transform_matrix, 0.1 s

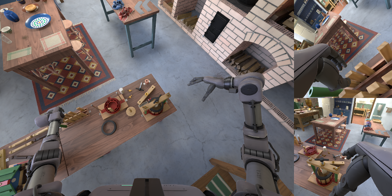R 461 -291 459, -26 42 -87, 86 52 0, 96, tips 15 -12 123, 26 105 124, 5 106 125, -16 106 122, -40 102 103. L 395 731 141, -7 15 -99, -88 -48 -1, 29, tips 15 -25 124, 22 -69 126, 5 -69 125, -11 -40 66, -27 -38 60. Base. Head 0 69. Camera 216 0 981, 36 0 -93, 0 -100 0
right matrix: -0.448 0.857 -0.255 0.461 0.748 0.515 0.418 -0.291 0.490 -0.004 -0.872 0.459; gripper: 0.096; thumb: 0.015 -0.012 0.123; index: 0.026 0.105 0.124; middle: 0.005 0.106 0.125; ring: -0.016 0.106 0.122; little: -0.040 0.102 0.103
left matrix: 0.472 -0.879 -0.071 0.395 -0.866 -0.478 0.150 0.731 -0.166 -0.010 -0.986 0.141; gripper: 0.029; thumb: 0.015 -0.025 0.124; index: 0.022 -0.069 0.126; middle: 0.005 -0.069 0.125; ring: -0.011 -0.040 0.066; little: -0.027 -0.038 0.060
base: 0.000 0.000 0.000
head: 0.001 1.199

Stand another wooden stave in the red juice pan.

left matrix: 0.477 -0.875 -0.079 0.395 -0.862 -0.484 0.150 0.732 -0.169 -0.004 -0.986 0.131; gripper: 0.019; thumb: 0.015 -0.029 0.124; index: 0.021 -0.063 0.126; middle: 0.005 -0.064 0.125; ring: -0.012 -0.041 0.066
